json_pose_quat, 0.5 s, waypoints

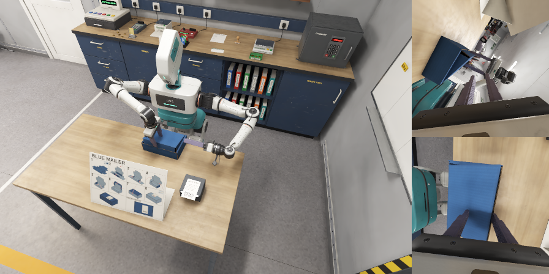R 387 1 905, -17 1 -99, 98 -5 -17, 68. L 397 202 976, -4 -100 0, 68 -3 73, 30. Base. Camera 1180 509 1952, -65 -16 -75, -27 96 3
{"right": {"position": [0.387, 0.001, 0.905], "rotation": [0.062, -0.722, -0.687, 0.057], "gripper": 0.068}, "left": {"position": [0.397, 0.202, 0.976], "rotation": [0.653, 0.663, 0.246, -0.271], "gripper": 0.030}, "base": [0.000, 0.000, 0.000]}

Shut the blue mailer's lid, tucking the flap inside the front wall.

{"right": {"position": [0.385, 0.001, 0.892], "rotation": [-0.077, -0.721, -0.685, -0.074], "gripper": 0.067}, "left": {"position": [0.397, 0.202, 0.977], "rotation": [0.653, 0.663, 0.245, -0.271]}, "base": [0.000, 0.000, 0.001]}
